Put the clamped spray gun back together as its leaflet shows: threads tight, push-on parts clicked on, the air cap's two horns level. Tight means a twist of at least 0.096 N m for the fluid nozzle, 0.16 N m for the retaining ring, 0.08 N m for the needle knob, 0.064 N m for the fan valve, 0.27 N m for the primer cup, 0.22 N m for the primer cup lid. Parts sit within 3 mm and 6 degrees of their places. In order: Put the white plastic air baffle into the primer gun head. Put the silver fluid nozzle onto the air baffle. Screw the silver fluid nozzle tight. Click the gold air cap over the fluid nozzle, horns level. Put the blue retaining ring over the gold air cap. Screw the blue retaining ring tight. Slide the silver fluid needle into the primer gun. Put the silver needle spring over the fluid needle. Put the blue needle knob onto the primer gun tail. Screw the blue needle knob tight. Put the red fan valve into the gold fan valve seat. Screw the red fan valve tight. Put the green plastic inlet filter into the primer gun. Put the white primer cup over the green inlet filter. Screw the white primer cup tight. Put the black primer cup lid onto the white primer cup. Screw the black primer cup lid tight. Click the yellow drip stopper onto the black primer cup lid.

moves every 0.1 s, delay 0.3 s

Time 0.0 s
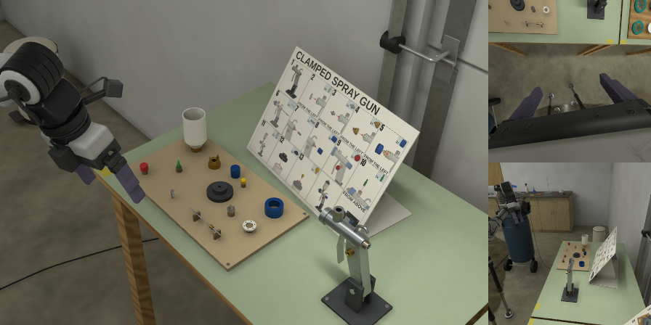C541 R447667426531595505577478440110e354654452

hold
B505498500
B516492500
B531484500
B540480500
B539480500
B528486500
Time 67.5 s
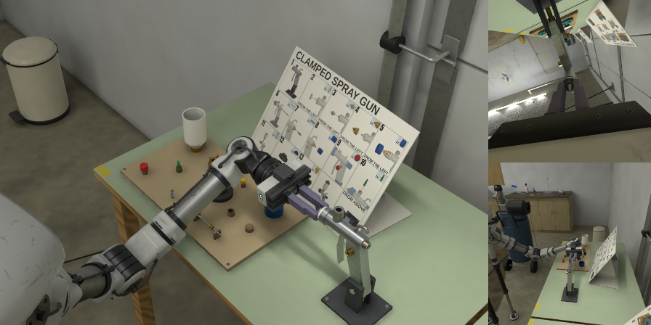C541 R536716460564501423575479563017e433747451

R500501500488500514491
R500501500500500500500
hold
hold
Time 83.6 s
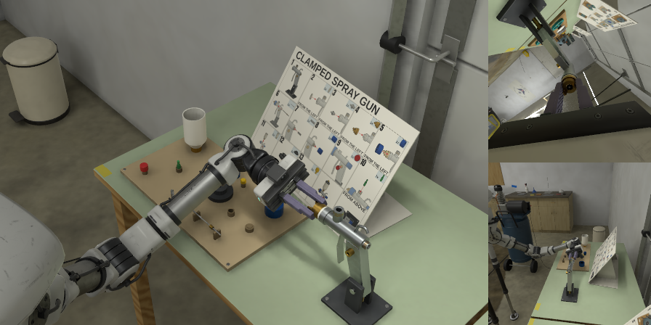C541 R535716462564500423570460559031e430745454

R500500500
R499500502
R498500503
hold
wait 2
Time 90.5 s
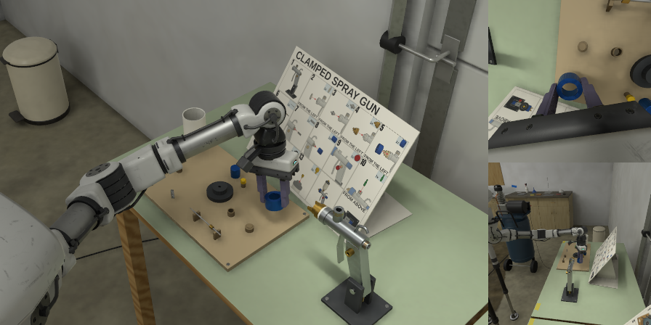C541 R515745497510597478411518541043e431709473

R504480479461466508500e495514497
R505481480460468509500e494522495
R506481480458470510500e493528493
R507480480457472511500e489532491
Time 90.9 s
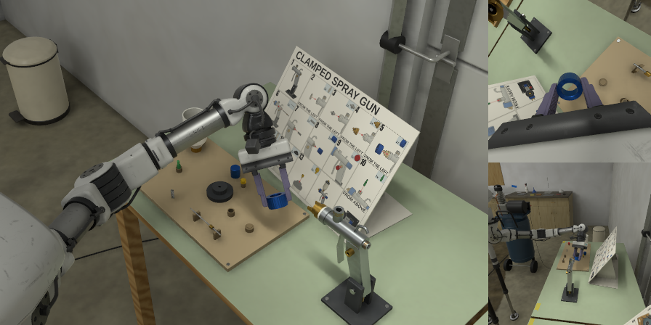C541 R516736488526578444404519482043e428709473

R507479480456475511500e487535488
R508480481456478509500e485540485
R509481483460482506500e486540482
R510484485465486504500e488537482
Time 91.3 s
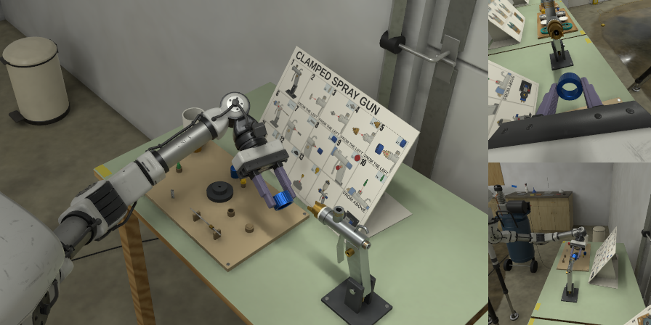C541 R519728480545544422419482444043e425719470

R511487486475490502500
R511491487484494501500
R511493489493497500500
R510496492
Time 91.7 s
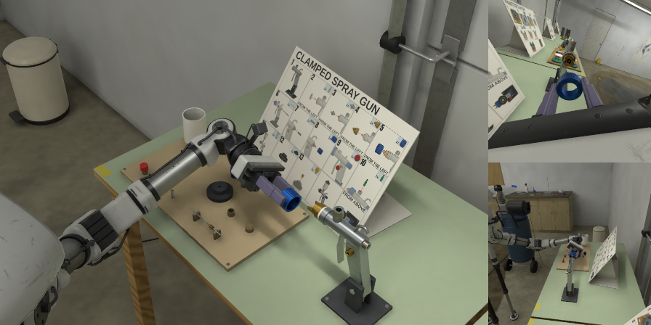C541 R522721473561507421436446446043e419734464

R507498495
R504499498
hold
hold
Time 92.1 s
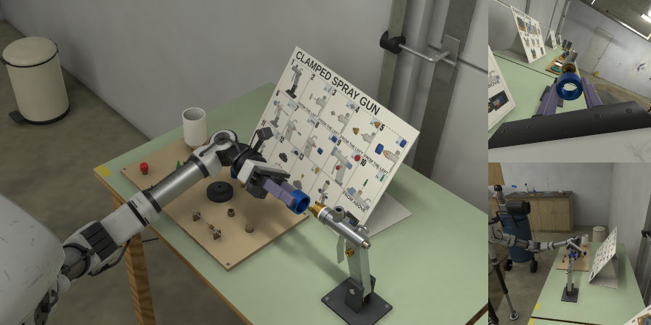C541 R527719469564500423439440449043e419739461

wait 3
R500499499
R502498499
R503496500
R503495500
R503495499
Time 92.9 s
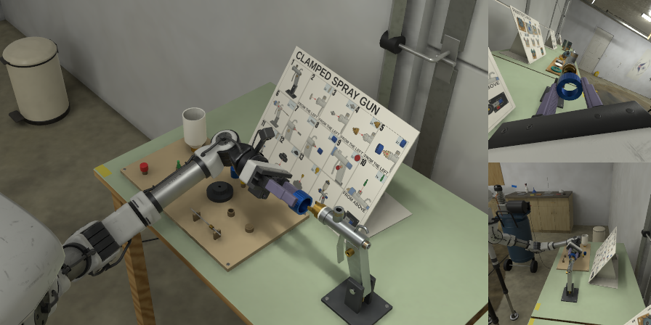C541 R527718469564500423439440448043e420739461

R504496498
R505497497
R505498497
R504499496
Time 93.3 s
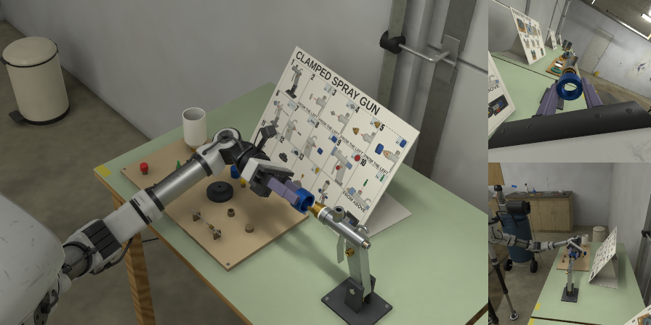C541 R528717469564500423439440448043e420738462

R504500496
R504500495
R504500495
R503500495
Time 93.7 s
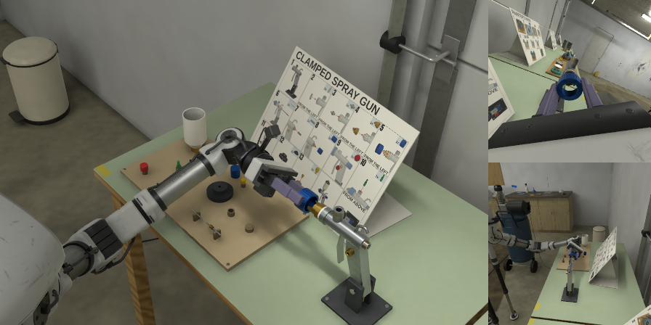C541 R530716468564500423438440448043e422738462

R503500495
R504500496
R504500496
R504500496
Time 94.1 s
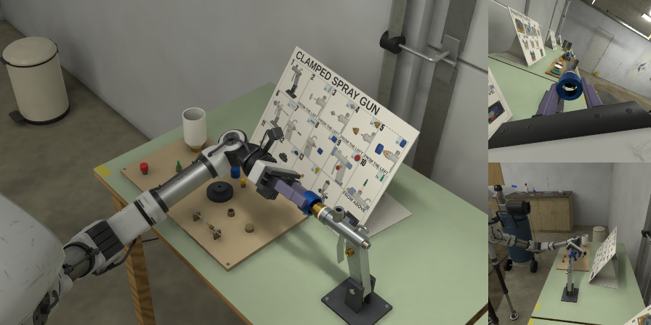C541 R532716466564500423439440448043e422739461

R504500495
R504501495
R504501495
R504500495
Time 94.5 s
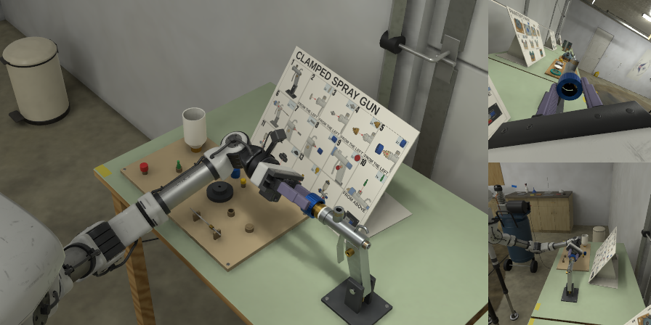C541 R533716464564500423439440448043e423739461

R504500496
R504500496
R504500496
R503499496
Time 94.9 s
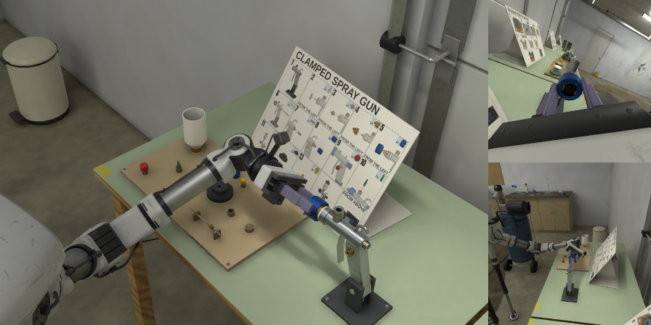C541 R535716462564500423438440448043e424740460

R503500496
R502500497
R502500497
hold
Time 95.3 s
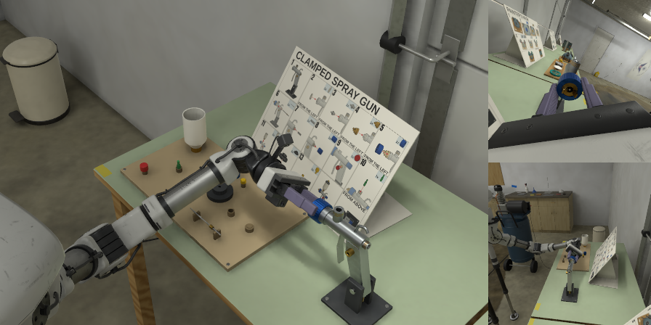C541 R536716460564500423439440448043e424740460

hold
R501500498514500482500e502503497
R501500498530500465500
R501500499539500455500
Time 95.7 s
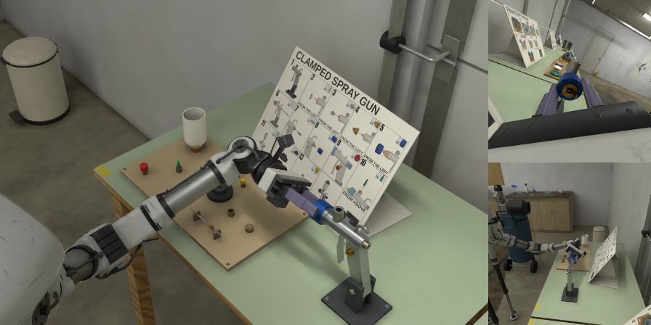C541 R536716460564501423439440448043e425740460

R501500499540500454500
R501500499540500454500e507507493
R501500498540500454500
R501500498540500454500
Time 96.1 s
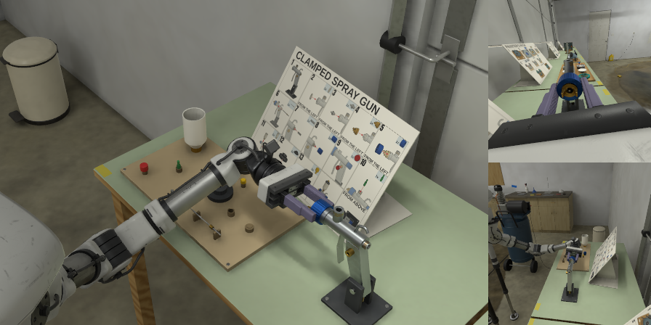C541 R537716460564500423423496436043e426742458

R501500498540500454500
R501500498540500454500e506504494
R501500498540500454500
R501500498540500454500
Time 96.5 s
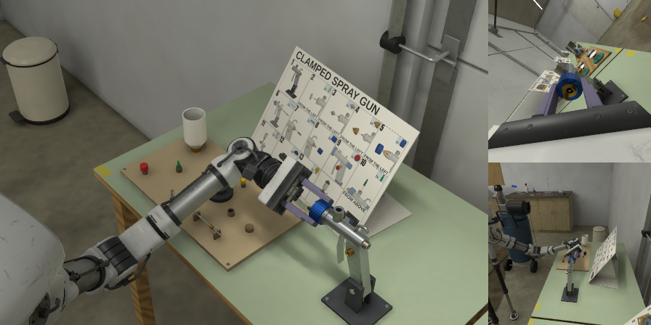C541 R537716460564500423446571455043e429745455

R501500498540499454500
R501500498540499454500e504504495
R501500498540500454500
R501500498540500454500
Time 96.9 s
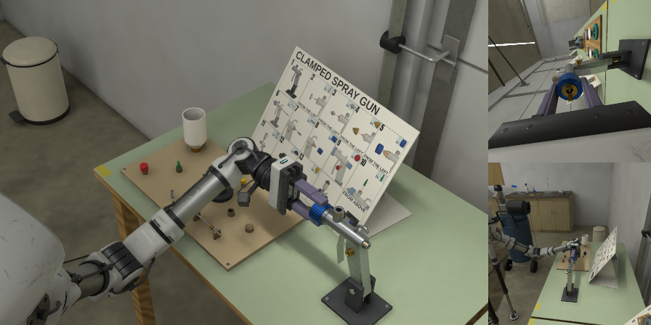C541 R537716460564500423504600503043e432746453

R501500498540500454500
R501500498540500454500
R501500498540499454500e503503497
R501500498540499454500
